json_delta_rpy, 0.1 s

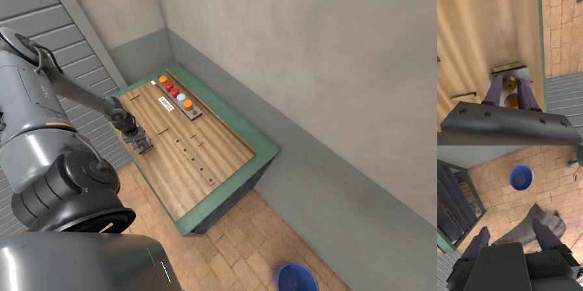R 363 -336 267, 0 0 -100, 0 -100 0, 94. L 104 647 54, 0 0 -100, -95 30 0, 33. Base. Head 55 61. Camera 197 54 831, 27 40 -87, 82 -57 0

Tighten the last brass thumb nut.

{"left": {"rotation": {"roll": 0.0, "pitch": 0.0, "yaw": 0.4}, "grip": 0.20}}
